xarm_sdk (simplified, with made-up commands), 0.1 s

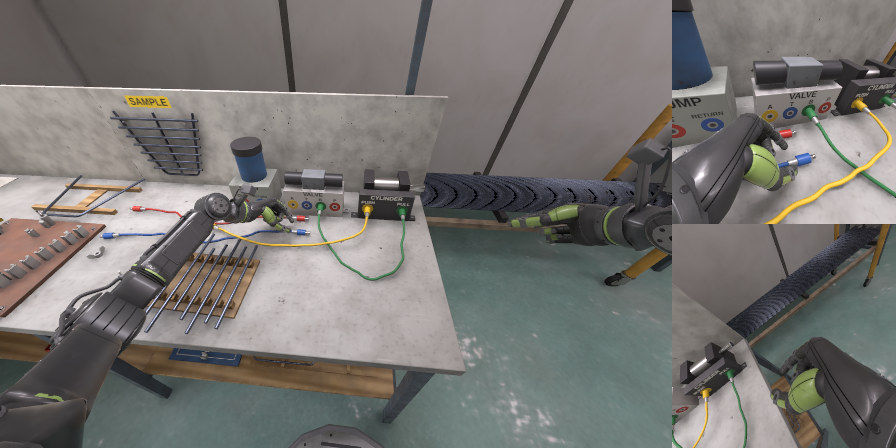R 517 -332 207, 39 70 -59, 67 -66 -34, 14, tips 15 26 125, 15 67 125, 6 43 74, -10 40 66, -21 39 59. L 630 207 40, -1 -66 -75, -100 0 1, 15, tips 15 -26 124, 15 -68 125, 6 -43 74, -10 -41 66, -22 -39 59. Base. Camera 105 8 552, 72 7 -69, 10 -99 0
right.set_servo_cartesian([517.3, -332.3, 206.9, -150.3, -46.8, 22.6])
right.set_gripper_position(126)
right.move_thumb(15.0, 26.1, 124.5)
right.move_index(15.1, 67.4, 125.5)
right.move_middle(6.3, 43.3, 74.3)
right.move_ring(-9.7, 40.1, 66.2)
right.move_little(-21.1, 39.3, 59.3)
left.set_servo_cartesian([630.4, 206.8, 39.8, 179.6, -41.5, -90.0])
left.set_gripper_position(129)
left.move_thumb(15.3, -26.1, 124.4)
left.move_index(15.3, -67.9, 125.2)
left.move_middle(6.2, -43.4, 74.2)
left.move_ring(-9.6, -40.6, 65.8)
left.move_little(-21.7, -39.4, 59.1)
base.move(0.0, 0.0, 0.0)

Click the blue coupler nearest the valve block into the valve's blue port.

right.set_servo_cartesian([517.6, -332.7, 206.5, -150.3, -46.8, 22.6])
right.move_thumb(15.0, 25.9, 124.5)
right.move_index(14.9, 67.1, 125.4)
right.move_middle(6.2, 43.4, 74.5)
right.move_ring(-9.8, 40.1, 66.3)
right.move_little(-21.6, 39.4, 59.4)
left.set_servo_cartesian([630.6, 201.3, 32.7, 178.2, -41.5, -89.0])
left.set_gripper_position(132)
left.move_thumb(15.2, -25.8, 124.2)
left.move_index(15.3, -67.7, 125.1)
left.move_middle(5.8, -43.6, 73.7)
left.move_ring(-9.6, -40.3, 65.4)
left.move_little(-21.3, -39.6, 58.7)
base.move(0.0, 0.2, 0.0)
